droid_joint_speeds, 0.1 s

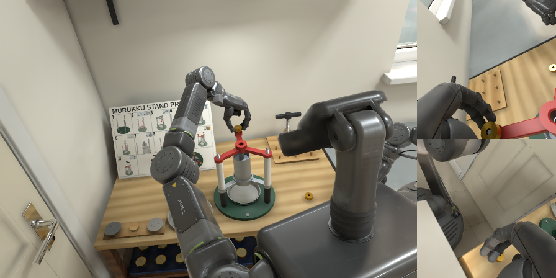R joints 68 100 -71 125 126 -71 -85, 262 -338 58, 0 0 -100, -18 98 1, 44, tips 15 17 124, 23 76 125, 6 76 125, -10 40 66, -21 39 59. L joints 103 3 -62 45 101 -89 -47, 585 -48 250, 0 0 -100, 5 100 0, 23, tips 17 -28 124, 25 -66 125, 6 -65 125, -9 -42 57, -22 -41 52. Torso joints 200. Base. Camera -173 287 794, 78 -23 -58, -36 -93 -11

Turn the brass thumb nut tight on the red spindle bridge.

[0.01, 0.01, 0.02, 0.02, 0.00, -0.01, 0.02, 0.54, 0.000, 0.000, 0.000, 0.000, 0.000, 0.000, 0.000, 0.000, 0.000, 0.000, 0.000, 0.000, 0.000, 0.000, 0.000, -0.10, 0.52, -0.23, 1.19, -0.36, 0.72, 1.76, 0.73, 0.001, 0.014, 0.001, 0.002, -0.017, 0.001, 0.000, -0.023, 0.001, 0.007, 0.009, 0.002, 0.000, 0.000, 0.000, -0.005, 0.000, 0.000, 0.00]
